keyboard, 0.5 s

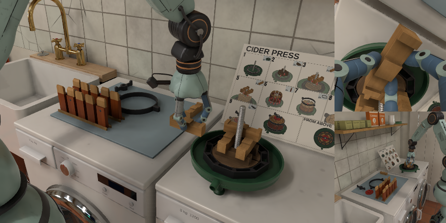R 60 374 662, 4 100 8, 55 -9 83, 32, tips 0 -21 148, 22 14 147, -22 14 147. Base. Camera 523, 1 46 89, 100 -1 0

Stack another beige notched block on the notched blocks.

> d94 r21 s52 i2 l1 x15
